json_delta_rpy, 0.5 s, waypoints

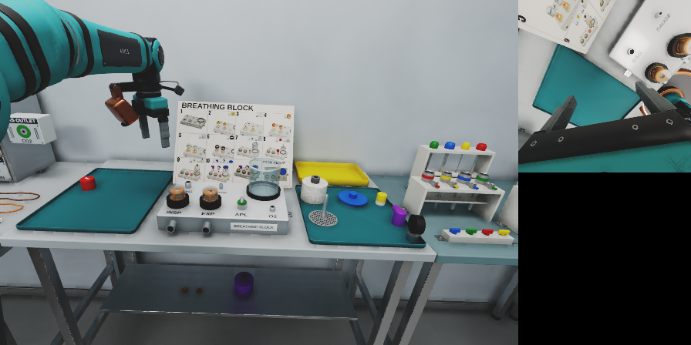R 721 -182 194, 0 -1 -100, -87 -50 1, 106. Camera -76 -241 436, 86 -29 -41, -30 -95 4

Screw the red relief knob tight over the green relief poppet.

{"arm": {"position": {"x": 88.9, "y": 198.9, "z": -5.5}, "rotation": {"roll": 0.2, "pitch": -0.1, "yaw": 17.4}}}
